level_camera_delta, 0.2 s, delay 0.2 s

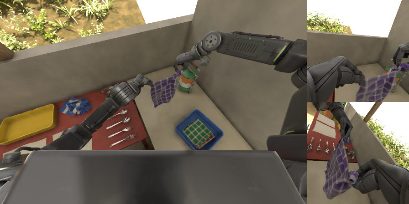R 143 404 427, 0 100 0, -93 0 36, 1, tips 13 32 103, 19 46 105, 5 47 104, -8 35 50, -18 34 45. L -17 412 348, 68 67 30, 41 -1 -91, 0, tips 13 -36 106, 21 -41 105, 6 -39 106, -8 -36 47, -18 -35 43. Base. Head 0 60. Camera 1578, 0 87 50, 100 0 0

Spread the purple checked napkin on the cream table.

R510500505500500500499t500502499i500498499m500499500r500500501l500500501 L500500500500500500501t502473489i496511495m497512492r499501500l500500500 B500500500 E501500
